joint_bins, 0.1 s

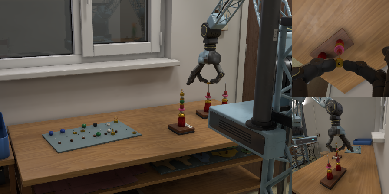R joints 24 39 16 93 -13 49 -45, 759 -154 184, 0 0 -100, 74 67 0, 13, tips 0 -21 158, 30 100 174, 0 15 159, -30 100 174. Torso joints 485. Base. Camera -875 940 629, 88 -39 -26, -41 -91 0

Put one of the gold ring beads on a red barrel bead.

128 129 128 128 128 127 128 0 128 128 128 128 128 128 128 128 128 128 128 128 128 128 128 128
